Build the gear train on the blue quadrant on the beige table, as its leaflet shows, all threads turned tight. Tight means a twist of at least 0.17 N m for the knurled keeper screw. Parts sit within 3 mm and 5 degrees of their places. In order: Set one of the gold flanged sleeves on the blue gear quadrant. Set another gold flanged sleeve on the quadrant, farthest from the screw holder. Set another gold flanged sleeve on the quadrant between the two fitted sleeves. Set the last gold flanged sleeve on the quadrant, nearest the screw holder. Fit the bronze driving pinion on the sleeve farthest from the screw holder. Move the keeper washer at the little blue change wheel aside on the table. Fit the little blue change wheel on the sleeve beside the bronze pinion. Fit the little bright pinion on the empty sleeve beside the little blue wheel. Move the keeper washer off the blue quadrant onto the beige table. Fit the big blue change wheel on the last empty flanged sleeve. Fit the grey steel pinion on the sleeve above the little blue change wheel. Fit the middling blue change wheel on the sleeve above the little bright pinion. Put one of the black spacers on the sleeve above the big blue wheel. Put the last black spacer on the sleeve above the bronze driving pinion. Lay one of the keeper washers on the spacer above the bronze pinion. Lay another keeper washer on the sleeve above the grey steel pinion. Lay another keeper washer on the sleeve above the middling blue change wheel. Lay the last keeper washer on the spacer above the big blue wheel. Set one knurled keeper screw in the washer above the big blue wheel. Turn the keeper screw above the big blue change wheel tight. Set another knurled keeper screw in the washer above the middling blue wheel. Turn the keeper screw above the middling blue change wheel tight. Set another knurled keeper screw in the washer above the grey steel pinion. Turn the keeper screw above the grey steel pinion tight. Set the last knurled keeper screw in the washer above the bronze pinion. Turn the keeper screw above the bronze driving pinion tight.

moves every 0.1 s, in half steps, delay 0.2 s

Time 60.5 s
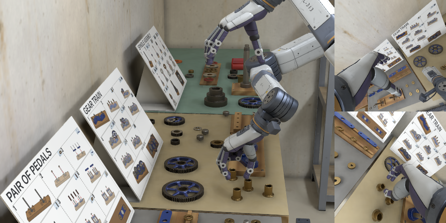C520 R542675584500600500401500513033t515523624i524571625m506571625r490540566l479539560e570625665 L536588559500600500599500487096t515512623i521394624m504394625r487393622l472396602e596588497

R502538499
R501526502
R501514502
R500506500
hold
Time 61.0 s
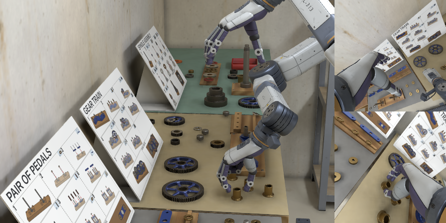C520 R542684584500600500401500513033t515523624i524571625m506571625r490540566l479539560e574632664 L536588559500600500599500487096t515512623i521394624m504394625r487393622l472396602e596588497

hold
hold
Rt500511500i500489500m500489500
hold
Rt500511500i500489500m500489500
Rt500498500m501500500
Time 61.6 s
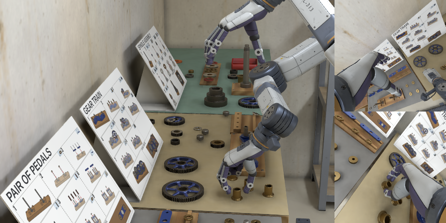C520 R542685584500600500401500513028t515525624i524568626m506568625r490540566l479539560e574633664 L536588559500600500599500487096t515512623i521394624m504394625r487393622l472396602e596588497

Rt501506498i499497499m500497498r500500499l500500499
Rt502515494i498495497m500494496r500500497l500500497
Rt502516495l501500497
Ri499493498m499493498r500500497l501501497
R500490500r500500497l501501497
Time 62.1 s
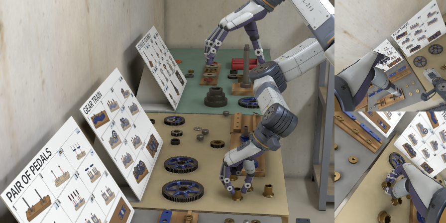C520 R542685584500600500401500512014t515531624i524560625m506561625r490540565l478539559e574633664 L536588559500600500599500487096t515512623i521394624m504394625r487393622l472396602e596588497

R500474500r500500497
R502450512t501513496m500493497r500500497l500500498
R507428531500502500500
R514424561t501515495i498492497m500492496r500501497l500500498
R523440590499504498500t501517494i498491496m500491496l500501498e475482582
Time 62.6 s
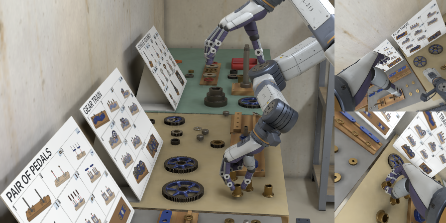C520 R543681584500600500401500512013t515532624i524560626m506561625r490540560l479540554e573631665 L536588559500600500599500487096t515512623i521394624m504394625r487393622l472396602e596588497

R526458610502506499500t501519494i498490497m500490496l500501498e473472600
R528472620502506499500i498490497r500501499e479470608
R530482619502504499500l500501499e486466610
R531484623501504497500r499501499e492456614
R530484621501506497500e495440613
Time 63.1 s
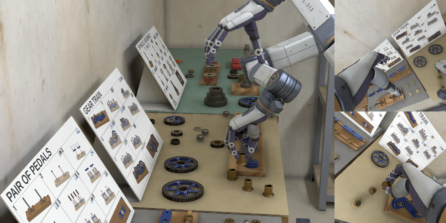C520 R548667605499600500401499516013t515532624i524560626m506561625r490541557l478541552e567625684 L536588559500600500599500487096t515512623i521394624m504394625r487393622l472396602e596588497

R530484621e507446615
R530486621502506499500r500502499e514442612
R530486621e528450614
R528486614500506500500e537462606
R526488597t501516495i499492497m500492497e544476599
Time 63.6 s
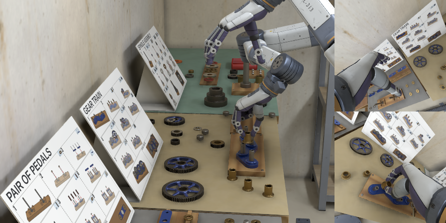C520 R556663634500600500402500519013t515532624i524560626m506561625r490542556l478542551e568614712 L536588559500600500599500487096t515512623i521394624m504394625r487393622l472396602e596588497

R519490574501504497500t501518494i499491497m500491496e537486571
R513492546t500516495i499492497m500492496
R507496523t501518494i498491497m499491496
R502498510t501519493m499490495
hold
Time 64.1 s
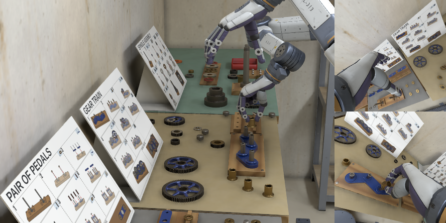C520 R561660656500600500403500523013t515532624i524560625m507561625r490543556l478542551e577608733 L537588559500600500599500487096t515512623i521394624m504394625r487393622l472396602e596588497

Rm500490496
hold
hold
hold
R502514499
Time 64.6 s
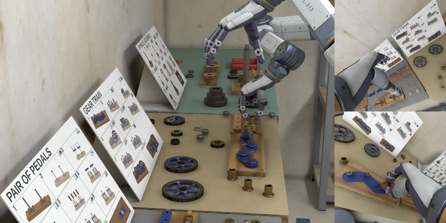C520 R562660657501600500403500523013t515532624i524560625m506561625r490543556l478542551e578607734 L536588559500600500599500487096t515512623i521394624m504394625r487393622l472396602e596588497

R502528499
R502542499
R499542498
R500542500
R500538500e504518499
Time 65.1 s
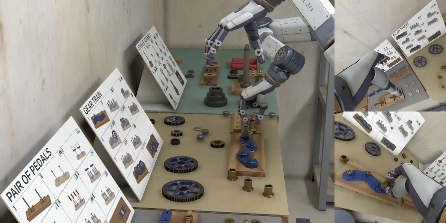C520 R562664657501600500403500523013t515532624i524560625m507561625r490543556l478542551e578610734 L536588559500600500599500487096t515512623i521394624m504394625r487393622l472396602e596588497

R501536502e504514499
R502532499e502512499
R502526499
R499518498
R499510498
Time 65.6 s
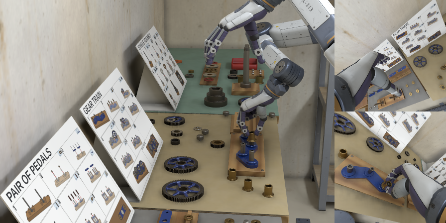C520 R562674657500600501403500523013t515532624i524560625m507561625r490543556l478542551e579615734 L536588559500600500599500487096t515512623i521394624m504394625r487393622l472396602e596588497

hold
Rt503519494i498491496m499489495
hold
hold
Rt502510497i499495499m500495498
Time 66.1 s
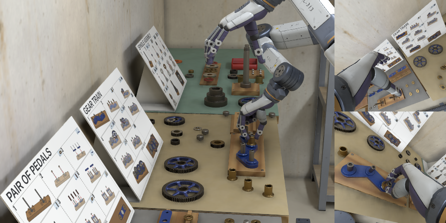C520 R562676657500600500403500523013t514532624i524560625m506561625r490543556l478542551e579616733 L537588559500600500599500487096t515512623i521394624m504394625r487393622l472396602e596588497

Rt500501500i500500501m500500501
Rt500498500i500502500m500502500
Rt500496500i500504500m500504500
R500500500t500492499i500510499m500509499r500499502l500499501
Rt501493500i500509500m501509500r500496504l501498505
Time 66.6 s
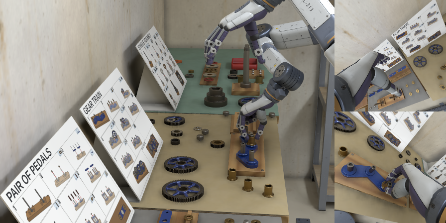C520 R562676657500600500403500523017t514530624i524561625m506563626r490543556l478542551e579616733 L536588559500600500599500487096t515512623i521394624m504394625r487393622l472396602e596588497

Rm500505500r500499505l500499503
Rm500501500r500499503l501498503
R500498500r500501504l501498503
hold
R500490500r500501503
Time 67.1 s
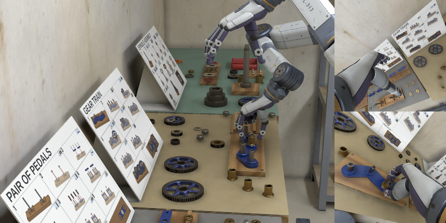C520 R562676657501600500403500523034t515522624i523571625m506572625r490541561l478539555e579616734 L536588559500600500599500487096t515512623i521394624m504394625r487393622l472396602e596588497

R500478500r500500502l500500502
R500468489t500501500
R501464468r500499501
R503468435500498500500r500499501l500501501e458494433
R505472404500496500500e446496401
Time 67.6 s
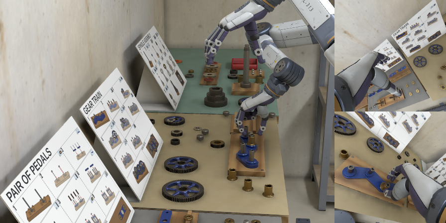C520 R562671656500600500403500523033t515523624i523571625m506571625r490541565l479538559e579615733 L537588559500600500599500487096t515512623i521394624m504394625r487393622l472396602e596588497

R504480385500494500500e442480379
R504484379500494500500e450480367 L499500498
R506488378500494500500e463490368
R506490380e474492375
R506490378498494501500e489508378
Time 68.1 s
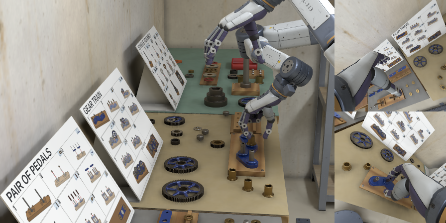C520 R563666631500600501402500519033t515523624i523571625m506571625r490540566l478539560e567611710 L536588559500600500599500487096t515512623i521394624m504394625r487393622l472396602e596588497

R506490378e500522385
R507500382500494500500
R505510383500494500500
R505528400e525540412
R504544426498498501500e533568441
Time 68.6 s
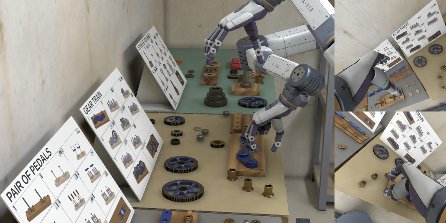C520 R564664602501600501401500515033t515523624i523571625m506571625r490540566l478539560e564614680 L536588559500600500599500487096t515512623i521394624m504394625r487393622l472396602e596588498

R501550457498498501500e533574468
R499540481e522554492
R499524496e513534501
R501512502e510524503
Re507516502
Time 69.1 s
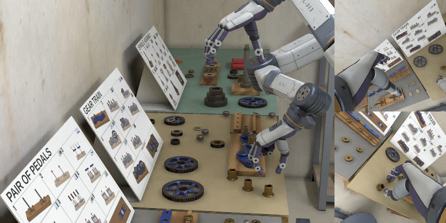C520 R564673588501600500401501513033t515523624i523571625m506571625r490540566l478539560e570626666 L536588559500600500599500487096t515512623i521394624m504394625r487393622l472396602e596588497

R500502500
hold
hold
hold
R500514500e510520503
R500530500e518540504
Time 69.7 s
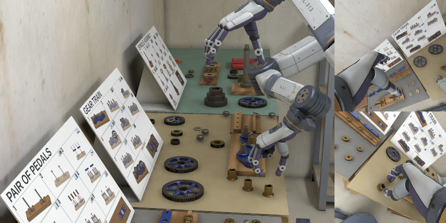C520 R564675588500600500401500513033t515523624i523571625m506571625r490540566l478539560e572630666 L536588559500600500599500487096t515512623i521394624m504394625r487393622l472396602e596588497

R501544502e527552505
R500544500e528550507
R500538500e526542505
R500528500e518530504
Re510516503
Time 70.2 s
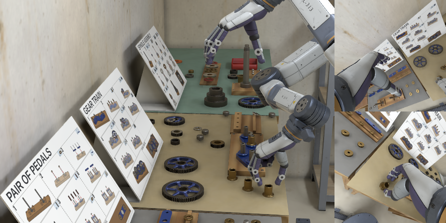C520 R564683588501600500401501513033t515523624i523571625m506571625r490540566l478539560e576638667 L536588559500600500599500487096t515512623i521394624m504394625r487393622l472396602e596588497

R500504500
hold
hold
Rt500505500i500494500m500494500
Rt500511500i500488500m500488500
Rt500511500i500488500m500488500
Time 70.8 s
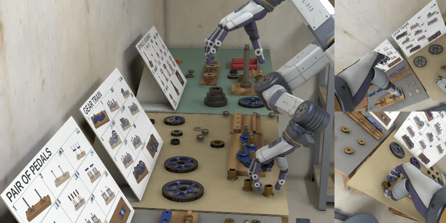C520 R564685588500600500401500513033t515523624i523571625m506571625r490540566l478539560e579643668 L536588559500600500599500487096t515512623i521394624m504394625r487393622l472396602e596588497

Rt500501500i500499500m500499500
Rt501507498i499497499m500498498r500500499l501500499
Rt502515494i499494497m500494496r500500497l501500497
R500498500t502520493i499490496m500491496
R500486500t502517494r500500497l501500497
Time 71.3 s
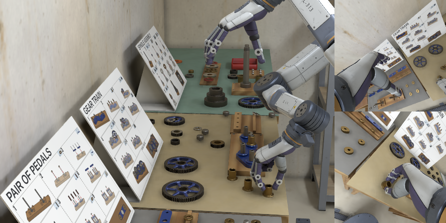C520 R564685588500600500401500513016t515531624i524562626m506563625r490540565l479539559e579643668 L536588559500600500599500487096t515512623i521394624m504394625r487393622l472396602e596588497

R499472503t501517494i498489496m499490496r500500497
R497458510500498500500i498490497l500500498
R496454523500496500500r500500497l500500498
R491450550500488500500
R486448576500482500500t502518494m500492497r500501497l500501498e470474584
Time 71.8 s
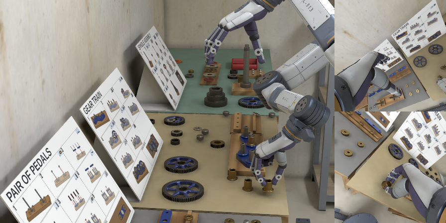C520 R564680589500600500401500512013t515533623i524561625m506561624r490540561l479539555e578641668 L536588559500600500599500487096t515512623i521394624m504394625r487393622l472396602e596588497

R483450596500480500500e472470607
R482452601500478500500e480470617
R482458601500478500500r499501499l500501499e490472617
R483460592502478499500e495470613
R486466578502482499500e504474595
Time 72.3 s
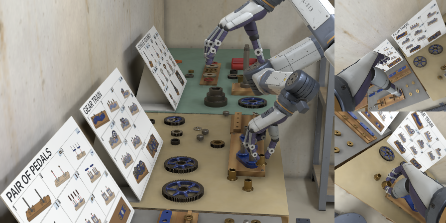C520 R561668607500600500400500498013t515533623i524561625m506561625r490541557l479540553e572636688 L536588559500600500599500487096t515512623i521394624m504394625r487393622l472396602e596588497

R489472562500486500500r500501499l500501499e507478576
R492484541500490500500
R495490526
hold
R500498504
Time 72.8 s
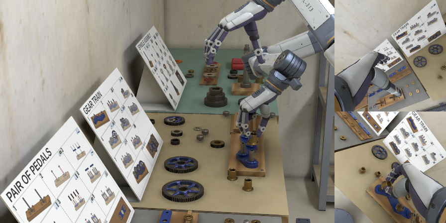C520 R558661625500600500401500484013t515533623i524561625m506561625r490542556l478542551e573630710 L536588559500600500599500487096t515512623i521394624m504394625r487393622l472396602e596588497

hold
hold
R500500500
hold
hold
R500512500
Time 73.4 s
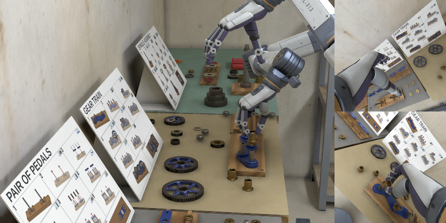C520 R558660626500600500401500483013t515533623i524561625m506561625r490542556l478542551e573629712 L536588559500600500599500487096t515512623i521394624m504394625r487393622l472396602e596588497

R502528499
R502540499
R500542500
R500540500
R500538500
R500534500
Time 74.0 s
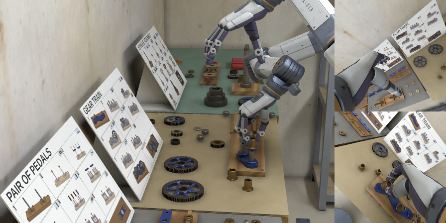C520 R558667626500600500401500483013t515533623i524561625m506561625r490542556l478542551e575633712 L536588559500600500599500487096t515512623i521394624m504394625r487393622l472396602e596588497

R501532502e507508506
R500526500
R500518500
hold
hold
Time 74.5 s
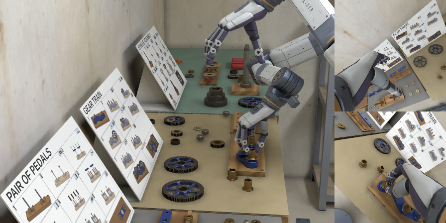C520 R558675626500600500401500484013t515533623i524561625m506561625r490542556l478542551e577636713 L536588559500600500599500487096t515512623i521394624m504394625r487393622l472396602e596588497

hold
Rt500509497i499495498m500496498
Rt501500500i500499500m500499500
Rt500498500i500502500m500502500
Rt500496500i500504500m500504500
Rt500493500i500509500m500508500r500499502l500499501
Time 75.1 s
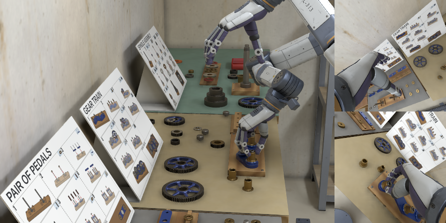C520 R558676626500600500401500483014t515532624i524561625m506562625r490542556l478542551e578636714 L536588559500600500599500487096t515512623i521394624m504394625r487393622l472396602e596588497

Rt500493500m500507500r500497503l501498505
Rr500499506l500499503
Rr500499504l501498503
Rr500500503l501498503
R500498500t500500501i499500500r500500502
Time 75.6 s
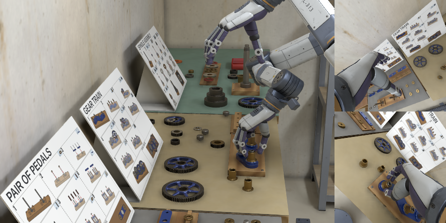C520 R558676626500600500401500483031t515524624i524571625m506570625r490540560l478540555e578636714 L536588559500600500599500487096t515512623i521394624m504394625r487393622l472396602e596588497

R500492500t500500501r500500502
R500480500r500500502l500500502
R498470490r500500502
R495464476r500500502
R488470451l500501501
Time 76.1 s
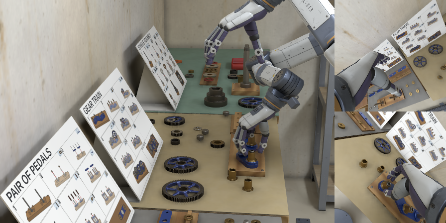C520 R558675626500600500401500483032t515523625i523571625m506571625r490540564l479538558e577636713 L536588559500600500599500487096t515512623i521394624m504394625r487393622l472396602e596588497

R482480423e474490424
R479492403e475492405
R480502401e483494404
R483514410e492502415
R487524430
